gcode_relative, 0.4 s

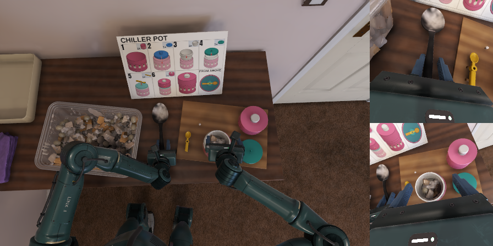R 472 -256 1035, 61 -3 -79, 0 -100 4, 101. L 473 -18 879, 75 8 -65, 10 -99 -1, 32. Base. Camera 293 -130 1904, 26 2 -97, 8 -100 0

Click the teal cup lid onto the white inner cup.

T1 G91 G1 X-2.6 Y-62.4 Z12.5 A-6.7 B17.8 C20.4 S42.8
T2 G91 G1 X-1.2 Y0.7 Z58.7 A0.0 B0.0 C0.0 S38.0
